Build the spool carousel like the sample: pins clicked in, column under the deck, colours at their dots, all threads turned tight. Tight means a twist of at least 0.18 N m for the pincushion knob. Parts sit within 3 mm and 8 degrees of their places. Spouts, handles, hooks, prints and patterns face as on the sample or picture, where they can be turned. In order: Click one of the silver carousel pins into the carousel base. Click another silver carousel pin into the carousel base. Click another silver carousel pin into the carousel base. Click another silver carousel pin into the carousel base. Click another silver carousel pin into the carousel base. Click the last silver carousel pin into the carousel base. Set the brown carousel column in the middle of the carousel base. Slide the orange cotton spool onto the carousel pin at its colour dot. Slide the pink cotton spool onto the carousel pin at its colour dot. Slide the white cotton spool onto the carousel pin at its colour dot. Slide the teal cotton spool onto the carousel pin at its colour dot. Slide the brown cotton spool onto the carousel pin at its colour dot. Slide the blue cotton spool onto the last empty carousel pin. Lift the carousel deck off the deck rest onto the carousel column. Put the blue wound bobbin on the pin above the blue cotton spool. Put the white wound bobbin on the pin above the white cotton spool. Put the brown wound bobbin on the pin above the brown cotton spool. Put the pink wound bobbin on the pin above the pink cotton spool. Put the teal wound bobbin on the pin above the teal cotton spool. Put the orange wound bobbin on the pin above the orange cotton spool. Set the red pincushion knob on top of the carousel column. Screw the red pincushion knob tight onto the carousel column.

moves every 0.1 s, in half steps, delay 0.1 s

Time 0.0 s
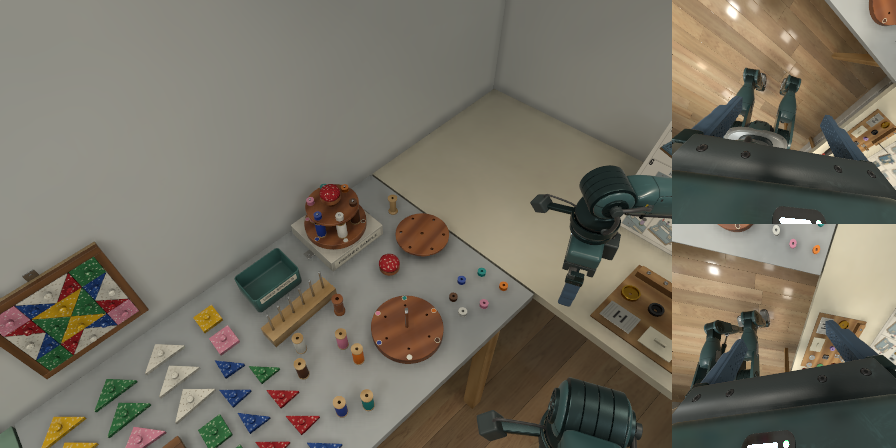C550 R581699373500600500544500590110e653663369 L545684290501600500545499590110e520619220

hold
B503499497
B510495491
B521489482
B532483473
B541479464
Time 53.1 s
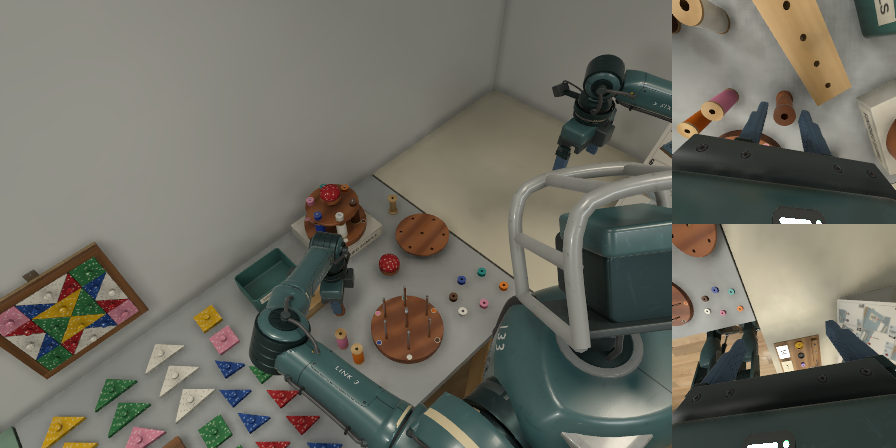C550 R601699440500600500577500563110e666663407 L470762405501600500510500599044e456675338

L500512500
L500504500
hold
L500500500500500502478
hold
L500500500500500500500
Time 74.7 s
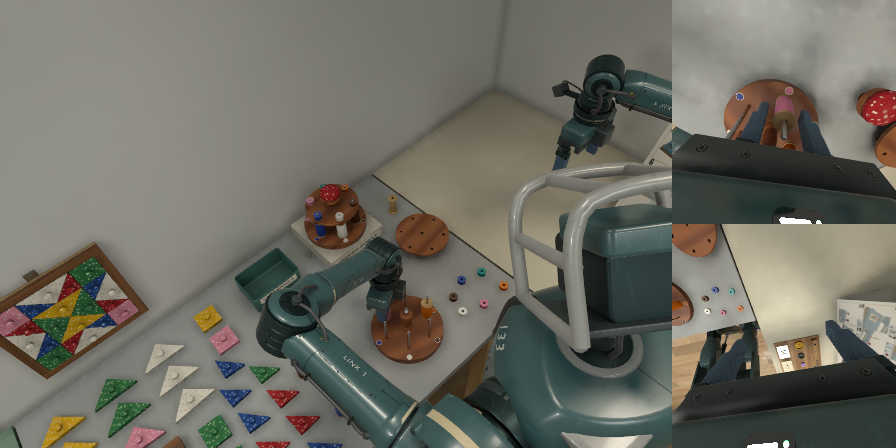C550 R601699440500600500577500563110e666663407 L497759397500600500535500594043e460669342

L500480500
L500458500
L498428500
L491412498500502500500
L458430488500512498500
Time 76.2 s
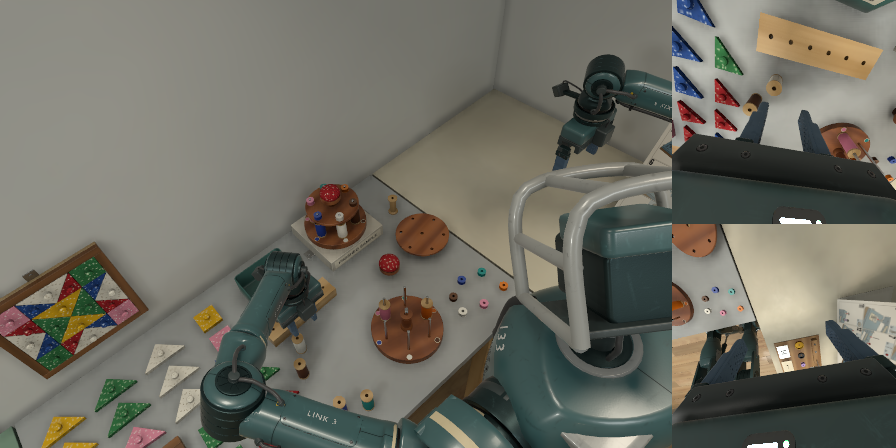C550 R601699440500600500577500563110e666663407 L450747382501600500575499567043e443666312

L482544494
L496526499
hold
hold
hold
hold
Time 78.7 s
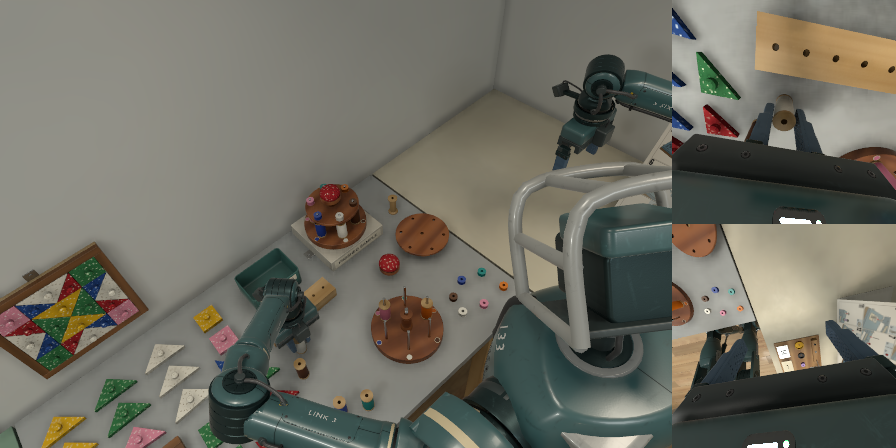C550 R601699440500600500577500563110e666663407 L447764381500600500578500563027e442676314

hold
L500500500500500500493
L500500500500500500504
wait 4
L500480500
L500458500
L500430502
L504412501e501454487
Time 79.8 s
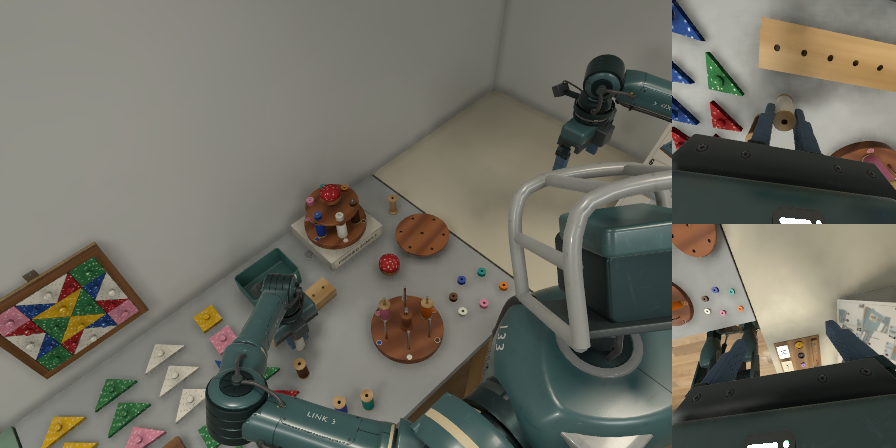C550 R601699440500600500577500563110e666663407 L447759381500600500578500563026e442674313

L518402499e503448489
L534406497e505450488
L555422498500498500500
L576440497
L592464495
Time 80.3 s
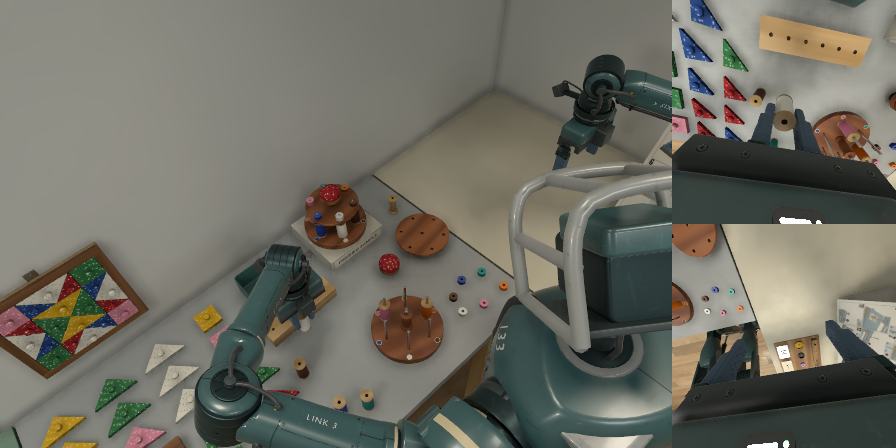C550 R601699440500600500577500563110e666663407 L454737381500600500578500563026e443661309

L598482496
L602494495
L602498497e520478536
L604500494
L604502494
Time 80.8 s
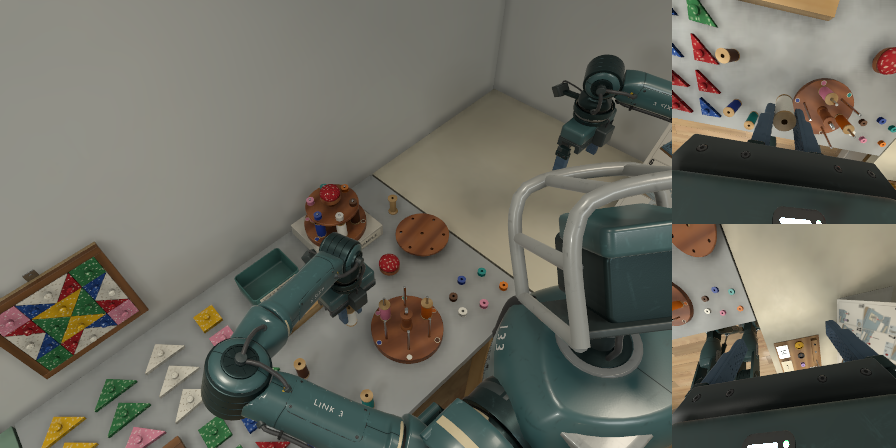C550 R601699440500600500577500563110e666663407 L482732379499600500577501563026e447655316

L600504495
L594508497
L571514496
L543518497
L518512499
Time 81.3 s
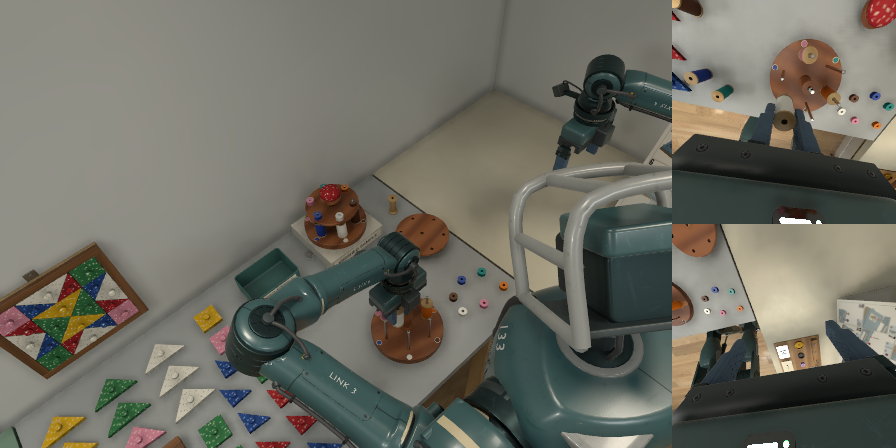C550 R602699440500600500577500563110e666663407 L505734378499600499577501563026e454653329

hold
L500500500
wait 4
L498500500
hold
hold
hold
L510506491e502494501
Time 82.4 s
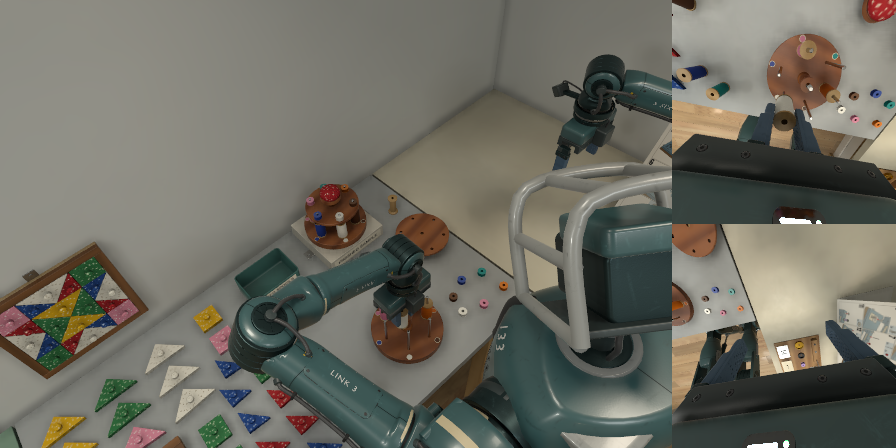C550 R601699440500600500577500563110e666663407 L506735378499600500577501563026e455654330

L518512483e506496507
L517514485e504500507
L510516491e501506506
L505524497e500512508
L502534500e501518512
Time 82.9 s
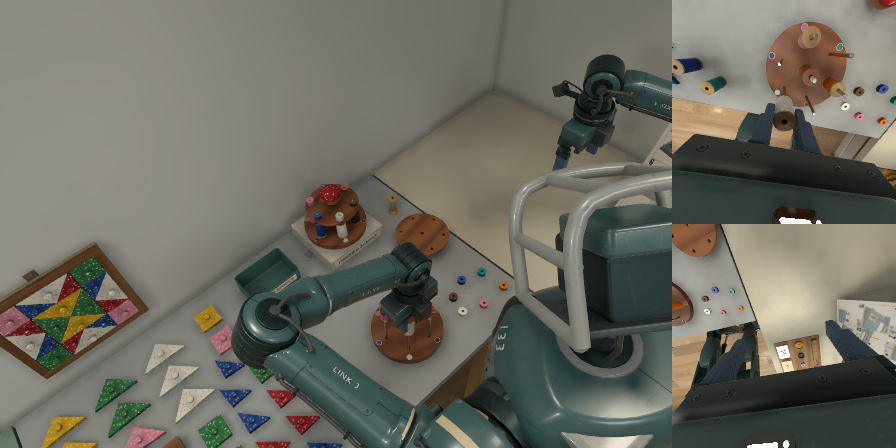C550 R601699440500600500577500563110e666663407 L509739375499600500577501563026e456654332

L500550500e502524516
L500564500e501534518
L500570500e498538517
L500566500e500538516
L501550498e501528512
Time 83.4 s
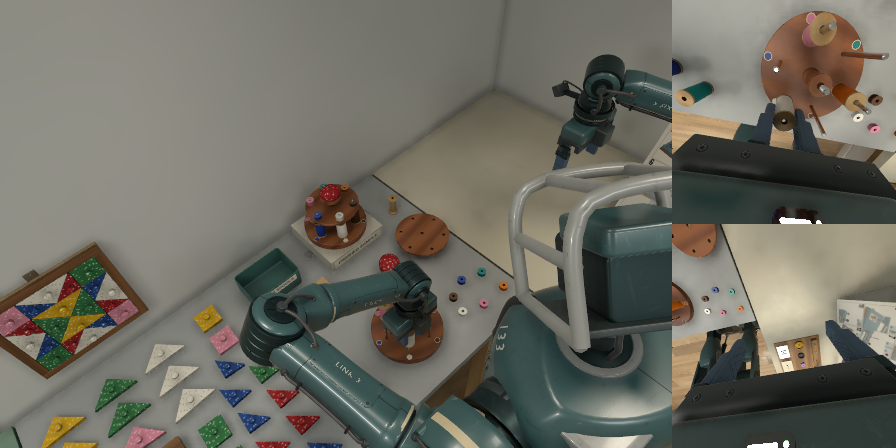C550 R601699440500600500577500563110e666663407 L509754375500600499577501563026e456661336

L500532500e500516506
L500516500e501508504
Le500502502
hold
hold
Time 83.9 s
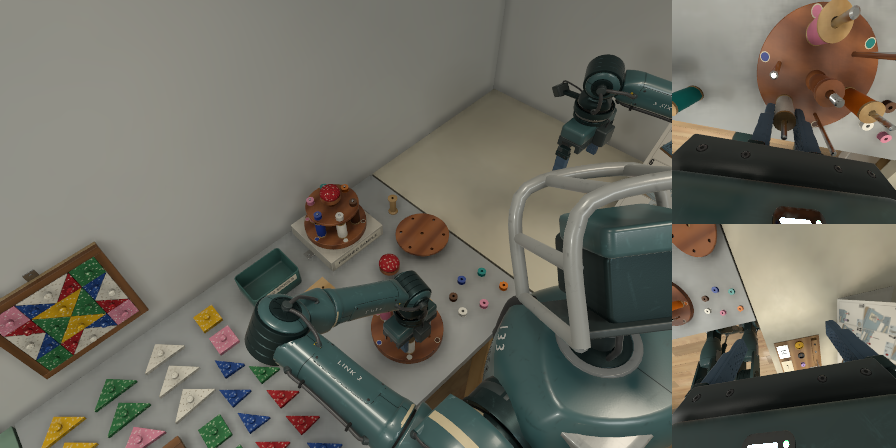C550 R601699440500600500577500563110e666663407 L509760375499600500577501564026e457666338

L500502500500500498517
hold
L500500500500500500500
hold
L502496500
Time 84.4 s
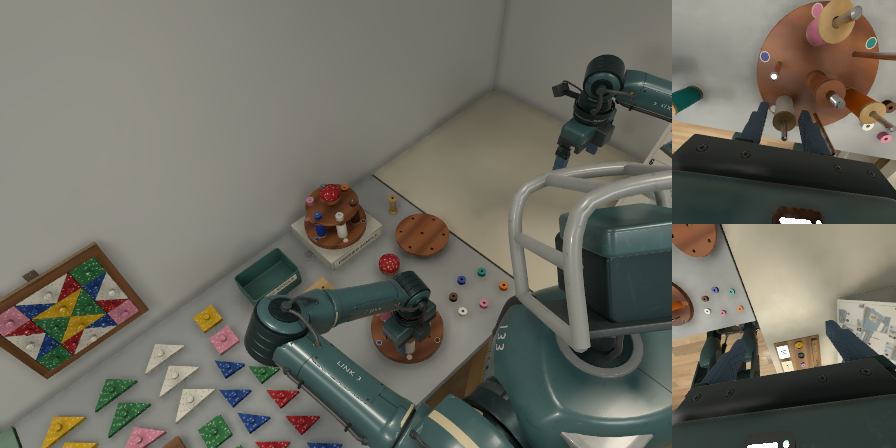C550 R601699440500600500577500563110e666663407 L509760375500600500577500564043e457666338

L500482500
L500460500
L500432500
L495416497502498500500
L475430473500492500500
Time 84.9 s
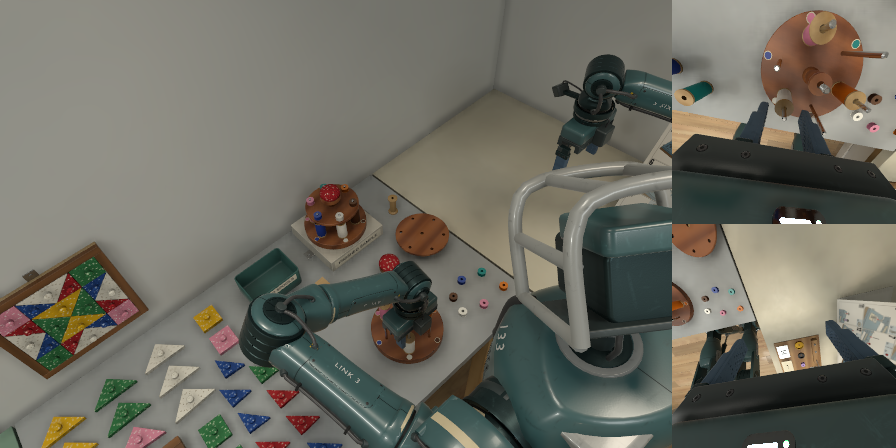C550 R602699440500600500577500563110e666663407 L509749375500600500577500564043e456661336

L453456446500486498500e466466424
L441478428500482498500
L435492424500480500500
L435508424498480500500
L438520425498480500500
